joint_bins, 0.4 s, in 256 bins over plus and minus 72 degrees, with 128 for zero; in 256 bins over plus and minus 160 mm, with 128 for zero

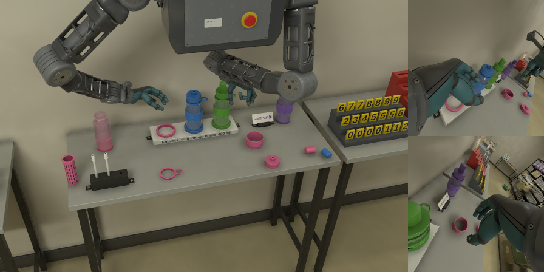R joints -27 3 -34 111 -41 -112 124, 201 -156 220, -4 0 -100, -12 -99 0, 52, tips 15 13 124, 24 80 125, 6 80 125, -10 40 66. L joints -6 54 -49 93 -38 30 123, 265 148 208, -35 -76 -55, -91 42 0, 35, tips 15 -22 125, 24 -72 126, 6 -71 126, -10 -40 66. Torso joints 738. Base. Camera -1210 346 1213, 76 -19 -62, -23 -97 1

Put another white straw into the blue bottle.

119 140 146 128 143 143 130 137 128 128 128 128 128 128 128 129 128 128 128 128 135 146 120 140 113 135 130 81 128 125 128 128 128 128 128 128 128 128 128 128 128 128 128 128
